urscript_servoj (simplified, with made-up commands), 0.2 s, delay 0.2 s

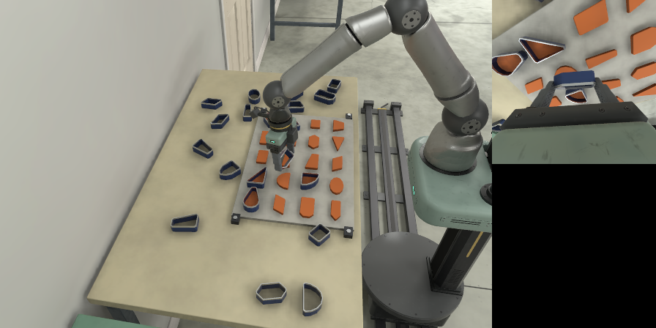R joints -7 32 7 98 0 56 32, 535 121 87, -12 4 -99, -32 -95 0, 77. Torso joints 506. Base. Camera 441 1004 915, 17 -70 -69, -98 -19 -5
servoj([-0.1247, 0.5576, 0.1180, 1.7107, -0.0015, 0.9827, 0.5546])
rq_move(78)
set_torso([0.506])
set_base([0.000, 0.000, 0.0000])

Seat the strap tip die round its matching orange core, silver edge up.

servoj([-0.1276, 0.6098, 0.2169, 1.6936, 0.0770, 1.2081, 0.4810])
rq_move(101)
set_base([0.000, 0.000, -0.0001])
